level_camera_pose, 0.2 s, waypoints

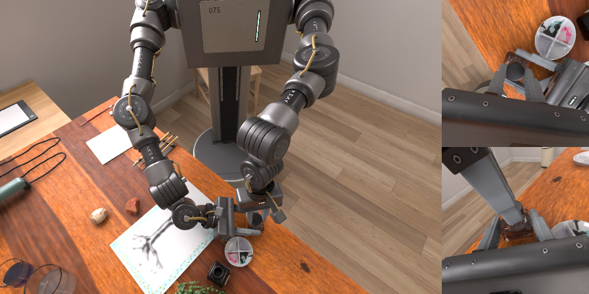R 84 671 240, 94 34 -1, -1 0 -100, 50. L 87 636 241, 3 98 -17, -99 0 -16, 31. Camera 1444, -2 79 61, 100 2 0
R521668310594534499499500400050 L522659310503598483401500484031

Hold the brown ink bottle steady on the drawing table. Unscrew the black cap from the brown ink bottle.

R521668310594535499499500400041 L521659310507598484408500460041
